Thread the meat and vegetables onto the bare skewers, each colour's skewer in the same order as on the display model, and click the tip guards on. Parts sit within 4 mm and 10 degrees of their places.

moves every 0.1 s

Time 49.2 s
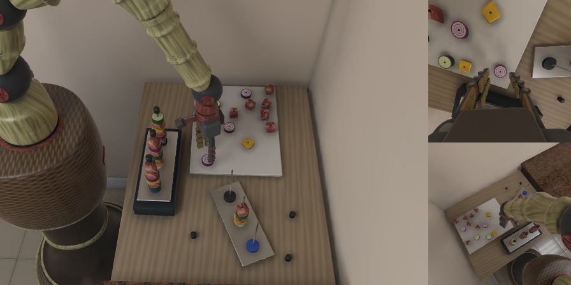C554 R502766438500600500536500407051e449606435

hold
hold
hold
R499509499
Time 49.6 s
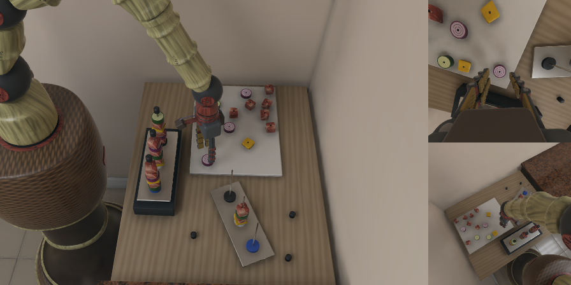C554 R503766438500600500536500407051e449606435

R499520499
R499524499
R500518499500500500483
R500510500
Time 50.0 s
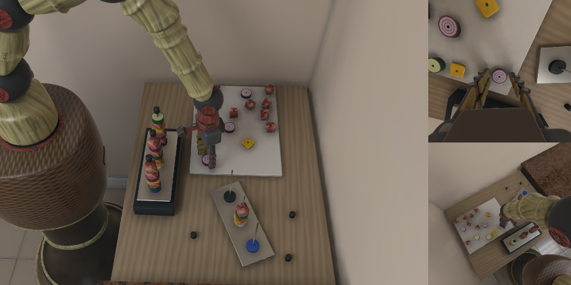C554 R503776438499600500536500407051e454612435

R498503500
R498499499500500499500
hold
R499499499
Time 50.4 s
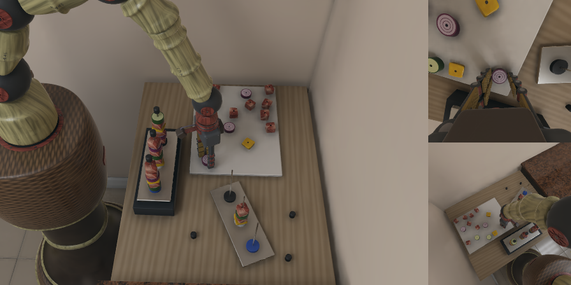C554 R502776438500600500536500407040e454613435

hold
hold
hold
R499486500
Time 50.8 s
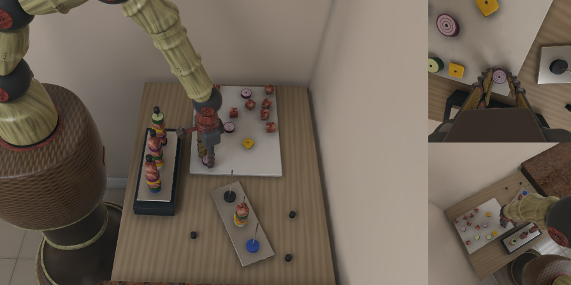C554 R502776438500600500536500407036e454613435

R499471500
R500455498
R500446496
R502442493
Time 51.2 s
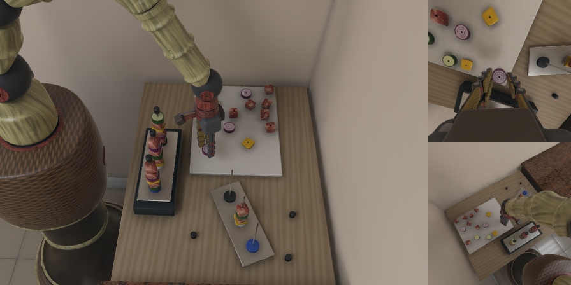C554 R503757437501600500536500407036e445602435

R504443489
R508447482
R512452474
R516464463
